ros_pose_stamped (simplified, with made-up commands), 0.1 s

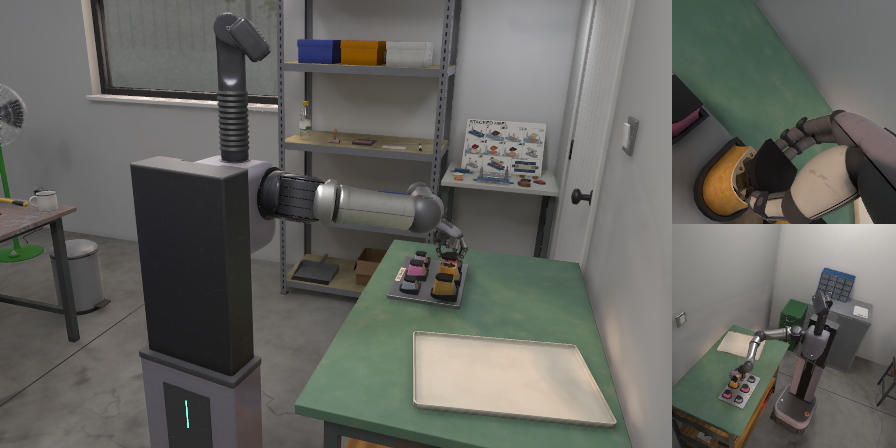R 529 -398 915, -1 -2 -100, 14 -99 1, 39, tips 12 13 104, 20 65 105, 6 65 106, -8 35 50. Base. Camera -926 -713 1505, 86 40 -33, 43 -90 2
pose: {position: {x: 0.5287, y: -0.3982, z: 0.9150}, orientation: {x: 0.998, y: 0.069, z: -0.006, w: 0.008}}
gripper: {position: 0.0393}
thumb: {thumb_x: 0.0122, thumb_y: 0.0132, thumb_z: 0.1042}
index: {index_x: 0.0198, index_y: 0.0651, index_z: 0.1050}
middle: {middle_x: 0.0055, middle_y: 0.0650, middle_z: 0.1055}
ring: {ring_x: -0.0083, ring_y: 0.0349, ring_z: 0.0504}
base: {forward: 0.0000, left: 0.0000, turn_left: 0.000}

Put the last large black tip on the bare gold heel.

pose: {position: {x: 0.5296, y: -0.3978, z: 0.8999}, orientation: {x: 0.998, y: 0.069, z: -0.011, w: 0.011}}
gripper: {position: 0.0250}
thumb: {thumb_x: 0.0121, thumb_y: 0.0183, thumb_z: 0.1036}
index: {index_x: 0.0195, index_y: 0.0628, index_z: 0.1055}
middle: {middle_x: 0.0055, middle_y: 0.0628, middle_z: 0.1055}
ring: {ring_x: -0.0083, ring_y: 0.0349, ring_z: 0.0503}
